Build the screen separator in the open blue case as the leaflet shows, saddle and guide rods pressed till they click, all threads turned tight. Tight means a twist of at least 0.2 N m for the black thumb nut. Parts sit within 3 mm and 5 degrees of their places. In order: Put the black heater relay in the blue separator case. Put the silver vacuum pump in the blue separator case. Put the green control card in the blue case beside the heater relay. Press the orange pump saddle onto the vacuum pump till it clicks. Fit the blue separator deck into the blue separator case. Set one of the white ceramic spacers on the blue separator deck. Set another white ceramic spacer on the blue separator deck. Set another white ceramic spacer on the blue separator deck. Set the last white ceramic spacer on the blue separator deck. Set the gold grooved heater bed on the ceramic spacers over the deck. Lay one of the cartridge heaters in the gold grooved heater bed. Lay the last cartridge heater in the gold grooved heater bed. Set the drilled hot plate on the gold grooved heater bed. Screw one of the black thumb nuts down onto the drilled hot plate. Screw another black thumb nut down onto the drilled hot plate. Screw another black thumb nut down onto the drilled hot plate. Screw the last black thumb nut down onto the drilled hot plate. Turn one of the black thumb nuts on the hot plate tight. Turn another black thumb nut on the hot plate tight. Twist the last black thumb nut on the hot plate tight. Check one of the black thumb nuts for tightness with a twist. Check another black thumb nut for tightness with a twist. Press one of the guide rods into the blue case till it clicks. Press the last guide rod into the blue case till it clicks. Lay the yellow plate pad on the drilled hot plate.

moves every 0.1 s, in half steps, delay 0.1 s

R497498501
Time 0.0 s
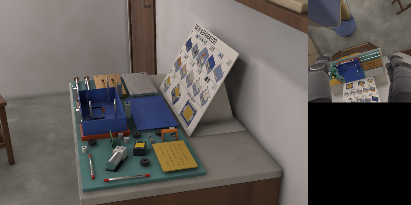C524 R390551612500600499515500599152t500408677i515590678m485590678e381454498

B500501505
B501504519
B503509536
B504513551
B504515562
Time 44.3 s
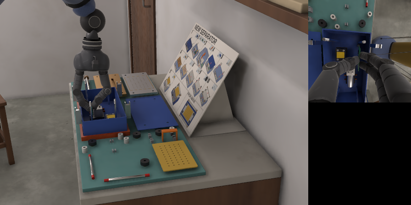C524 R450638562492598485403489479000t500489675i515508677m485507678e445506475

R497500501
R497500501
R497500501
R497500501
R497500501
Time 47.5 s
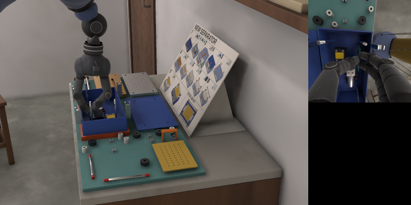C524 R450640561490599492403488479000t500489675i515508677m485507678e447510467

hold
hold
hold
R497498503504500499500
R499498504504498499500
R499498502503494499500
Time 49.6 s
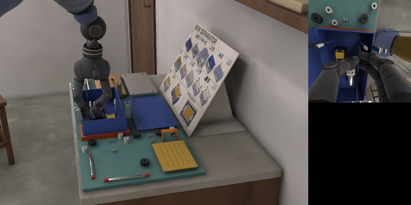C524 R450641560490600500403490477000t500489675i515508677m485507677e447513458

R496500505495498496500
R496500507492498497500
R497500508492498497500
R498500506
hold
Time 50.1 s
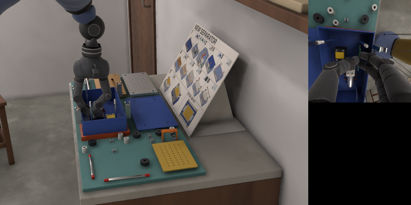C524 R450641561492600495403491476000t500489675i515508677m485507677e447512464

hold
R497498501500500500500
hold
hold
hold
R497498501
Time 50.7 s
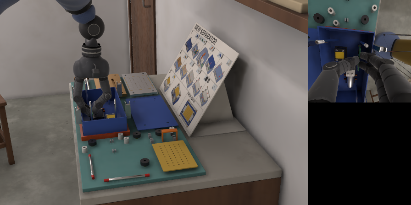C524 R450641561493600495403491476000t500489675i515508677m485507677e447511465

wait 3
Rt500514493i500490496m500487494
Rt500504498i500497499m500496498
Rt500499500i500501500m500501500
Rt500498500i500502500m500502500
Rt500498500i500503500m500503500
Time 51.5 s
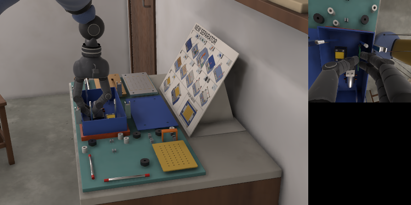C524 R450641561492600495403491476000t500487676i515509678m485508678e447511465

hold
hold
Ri500502500m500503500
Ri500502500m500503500
Ri500502500m500503500
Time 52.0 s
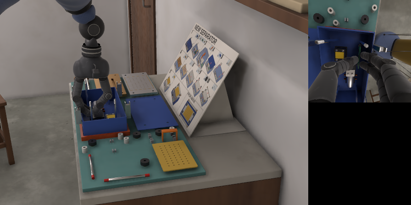C524 R450641561492600495403491476004t500485676i515512678m485511678e447511464

hold
Rt500499501m500503501
hold
Rm500503501
R497494501m500503501
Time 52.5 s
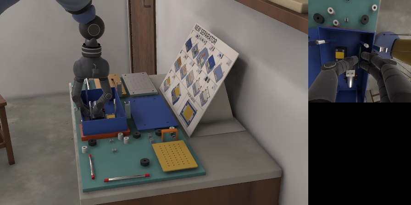C524 R450641561492600495403491476006t500484677i515513678m485513678e447511464

R499482504501500496500m500504501
R502468505502500494500m500503501
R509450503503500492500m500500499
R520440496503500492500m500499500
R534440486503500492500e472472471
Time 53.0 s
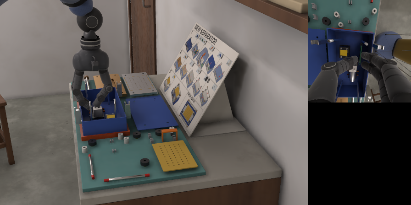C524 R452634561497600497403496475008t500484677i515513678m485515678e444508462

R544450481502500494500i500501500m500499500e477480469
R543460481503500497500e483488469
R535468485
R525476490501500498500
R515484494
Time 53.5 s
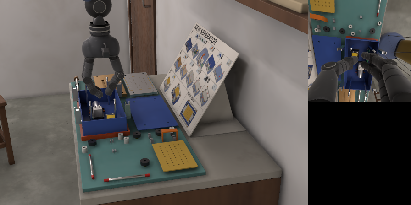C524 R463623557499600499403499475007t500484677i515514678m485514678e439503455

R505492498501500498500
hold
hold
hold
Rt500498501i500501501m500501501
Rt500485505i500515505m500515505
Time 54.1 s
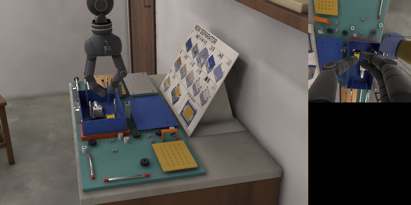C524 R464622556500600500403500475008t500484677i515514678m485514678e438503454

Rt500463508i500541508m500539507
Rt500441503i500557503m500561502
Rt500436495i500557497m500561496
Rt500457492i500543492m500543492
Rt500478493i500524494m500522494
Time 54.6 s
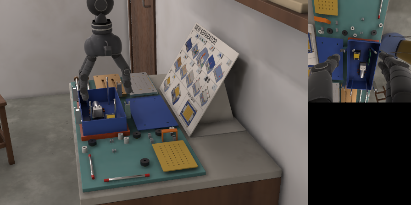C524 R464622556500600500403500475133t500420681i515574683m485577682e438503454

Rm500508497
hold
R502496501500504500500t500505500i500495500m500494500
R515496494500516500500t500513500i500489500m500488500
R527494490500528500500i500489500m500488500
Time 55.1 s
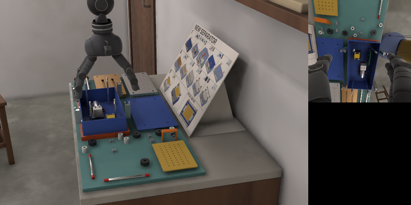C524 R465621556500600500402500478152t500411677i515587679m485587678e438503454

R536494487498538499500t500510499i500490499m500489499
R541492487498542499500t500507499i500490499m500489499
R541492485499544497500t500506500i500490500m500489500e504510493
R541494485501544498500t500506500i500489500m500488500e503510491
R541496485500544500500t500507500i500488500m500487500
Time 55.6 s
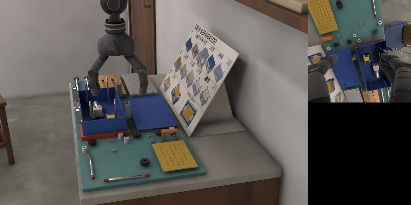C524 R475620552500600499401501514120t500426676i515570678m485568678e439505452

R543498485500542500500t500507500i500489500m500488500
R541504487498542499500t500508500i500488500m500488500
R541506487499544497500t500508500i500488500m500488500
R541508487499544497500t500509500i500488499m500488495
R541512485500542500500t500509500i500488493m500488490e514522496
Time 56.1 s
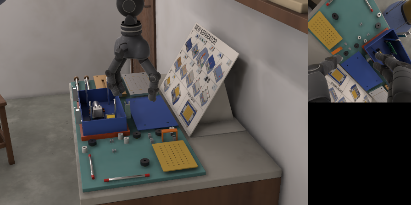C524 R487621547500600500414500551091t500437677i515552678m485550678e442510450

R541516485500542500500t500510500i500488488m500487483
R541520485499544497500t500509500i500487483m500488486
R541524485499544497500t500511496i500489488m500489492
R541530487500542500500t500512489i500489493m500489497
R541534487500542500500t500512485i500490498m500494499
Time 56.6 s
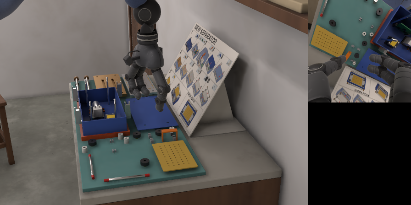C524 R499627543500600500441500581057t500452675i515533661m485531660e446516450

R541536485499542497500t500512486i500494500m500495500e521534501
R539536484499542497500t500510491i500495500m500497500e519532500
R539536486501542498500t500508496i500498500e521536501
R539538486501540498500t500506499
R532538488500534500500t500505500
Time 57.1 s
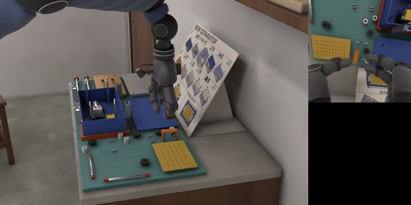C524 R510637539500600500476500597032t500469658i515524660m485524660e451524450

R517534493498520499500
R504524499t500504499i500498499m500499499
R497510501t500499500i500499500m500499500
R497500501501500498500t500502499i500497499m500498499
Rt500501501i500501501m500501501
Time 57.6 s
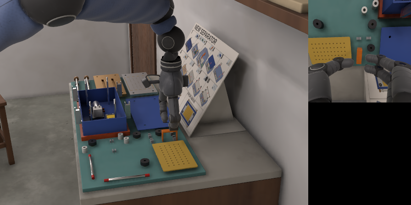C524 R513644537500600499488501599027t500473658i515523660m485523660e454530450

Ri500501500
R497500501
R498510499
R498518499
R498522499
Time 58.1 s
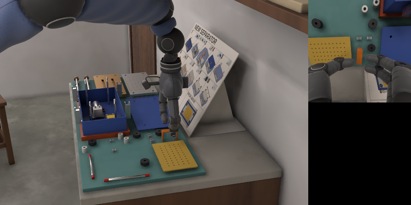C524 R514646537500600499488501599026t500475659i515524660m485524660e455531449

R497518501
R496508501
hold
R497496501
Rt500505500i500495500m500495500
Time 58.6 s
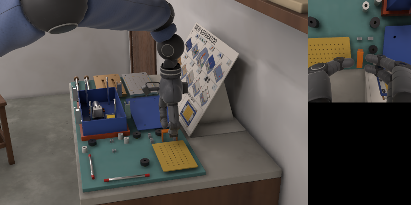C524 R513649537500600499488501599026t500475659i515524660m485524660e455534449

hold
Rm500495500
Rt500503500i500495500m500494500
Rt500503500i500495500m500495500
Ri500495500m500495500
